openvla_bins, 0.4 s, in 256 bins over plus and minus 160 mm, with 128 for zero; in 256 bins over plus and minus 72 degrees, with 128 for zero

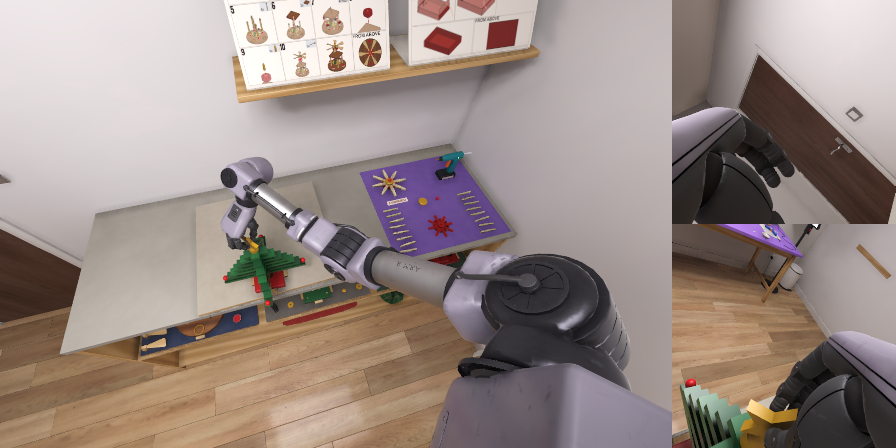R -257 52 787, -1 53 85, -61 67 -43, 11, tips 15 35 123, 22 60 124, 5 61 124, -11 40 66, -27 37 59. L -422 436 374, -64 16 76, 57 76 32, 42, tips 15 -18 124, 23 -76 125, 5 -75 125, -13 -76 122, -34 -76 109. Base. Head -60 58. Camera 994, 0 -54 -84

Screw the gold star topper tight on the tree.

128 128 129 128 139 145 0 131 147 116 126 117 123 128 118 123 128 128 124 128 128 125 128 128 128 128 128 128 112 128 128 128 128 128 128 128 128 128 128 128 128 128 128 128 128 128 128 128 128
